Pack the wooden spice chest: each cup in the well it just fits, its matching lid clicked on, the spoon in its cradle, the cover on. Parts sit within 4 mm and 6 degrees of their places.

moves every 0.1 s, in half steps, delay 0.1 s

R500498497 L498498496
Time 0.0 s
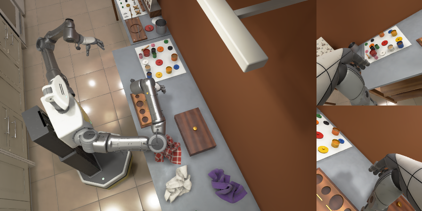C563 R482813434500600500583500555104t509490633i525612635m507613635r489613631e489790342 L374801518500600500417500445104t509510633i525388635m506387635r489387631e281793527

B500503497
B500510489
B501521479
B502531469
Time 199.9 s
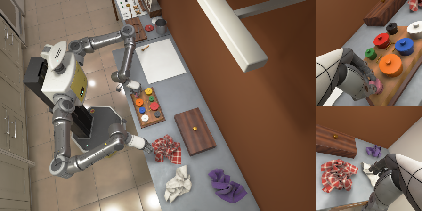C563 R463813344500600500597500474104t509490633i525612635m507613635r489613631e365781308 L444862464500600500400500505005t516463634i526442635m506442635r488454560e433788548

Lt501486496
Lt501486496
Lt501486496
L499500504t501486496
Lt501486496
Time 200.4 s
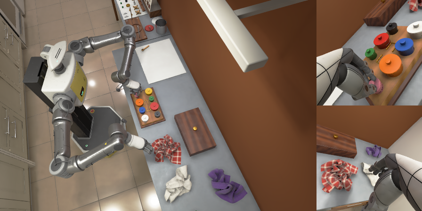C563 R463813344500600500597500474104t509490633i525612635m507613635r489613631e365781308 L444862464500600500400500505005t516463634i526442635m506442635r488454560e433788548

Lt501486496
Lt501486496i498506498
Lt501486496
Lt501493498i499503499m500504498
L499500501500498500500t500501500i501500500m500501500
Lm500499500
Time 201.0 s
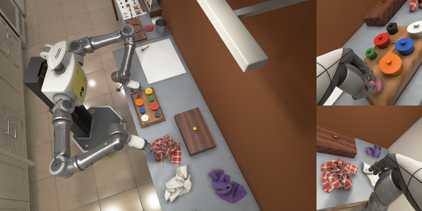C563 R463813344500600500597500474104t509490633i525612635m507613635r489613631e365781308 L444862464500600500400500505006t516463634i526441635m506442635r488454560e433788548

Li500499500
L497500503t500500499m500499500
Lt500501500i499498500m500498500
Lt499505500i500494500m500494500r500500501
Lt499506500i500490500m500489500r500502505
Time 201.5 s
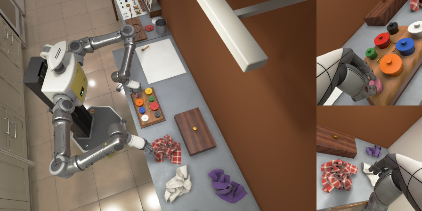C563 R463813344500600500597500474104t509490633i525612635m507613635r489613631e365781308 L444862464500600500400500504010t516465634i526439635m506440635r488454560e433788548

L499492501t499504500i500489500m500490500r501503507
L499478501500502500500t500500499i500490500m500495500r501503507
L499464501t500498500i500497500r501501506
L496452502i500502500m501501500r500500504
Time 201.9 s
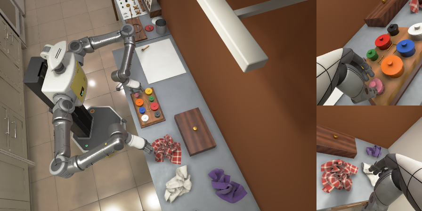C563 R463813344500600500597500474104t509490633i525612635m507613635r489613631e365781308 L445859464500600500400500505025t515469634i526427635m506430635r489457567e433787548

L496452502
L499462501
L499476501r500500501
hold
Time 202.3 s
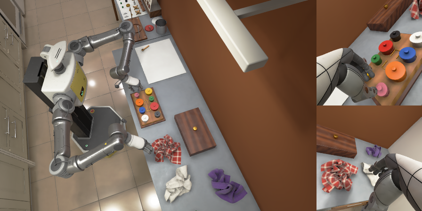C563 R463813344500600500597500474104t509490633i525612635m507613635r489613631e365781308 L445850464500600500400500505022t515468634i526430635m507430635r489457571e432780549

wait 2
Lt500501500i500498501m500501500
Lt498510502i499488503m499509493
Lt496524502i497472503m498520475
Lt494534500i494466500m499521458
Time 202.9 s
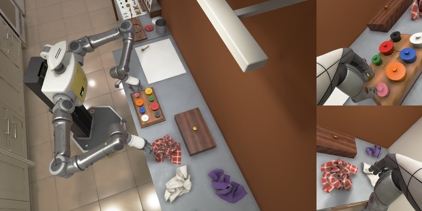C563 R463813344500600500597500474104t509490633i525612635m507613635r489613631e365781308 L444849464500600500400500505024t515470635i526427636m507433634r489457571e432780549

Lt495532497i495470496m500512456
Lt497521496i496483496m501503471
Li496493497m501501489
Lm501500495
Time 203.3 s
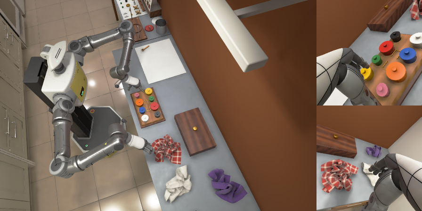C563 R463813344500600500597500474104t509490633i525612635m507613635r489613631e365781308 L444849464500600500400500505068t509507634i520392636m506453585r489457571e432780549

hold
Li499499500m500499498
hold
hold
